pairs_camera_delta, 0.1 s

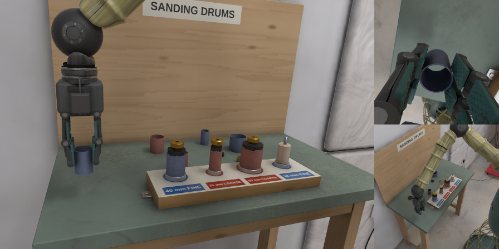R -211 58 555, -6 96 27, 94 -3 33, 33. Camera 1180, 5 -96 -27

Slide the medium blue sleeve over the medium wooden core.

position x=+15 y=-45 z=-8 rotation rx=-0.1 ry=+0.0 rz=-0.2 grip=-5
